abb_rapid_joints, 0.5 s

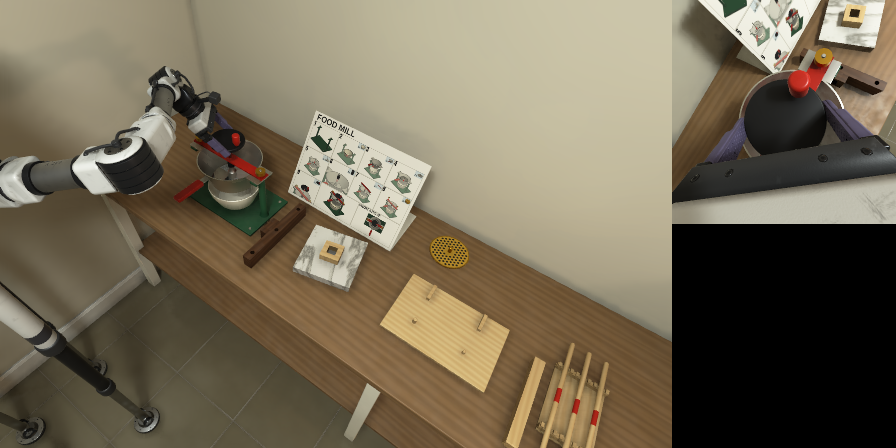R joints 65 106 -92 113 69 -87 -80, 770 -158 1031, 37 -44 -82, -77 -64 0, 102. Torso joints 677. Base. Camera 156 -901 1786, 56 31 -77, 57 -82 8
MoveAbsJ [65.0,106.2,-92.1,113.3,69.4,-87.2,-79.6], vmax, fine, tool0;
g_MoveTo 102.4;
Set_torso [677.2];
Set_base [0.0,0.0,0.0];

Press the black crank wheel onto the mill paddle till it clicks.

MoveAbsJ [64.8,105.3,-93.3,113.7,68.0,-86.8,-78.8], vmax, fine, tool0;
g_MoveTo 92.5;
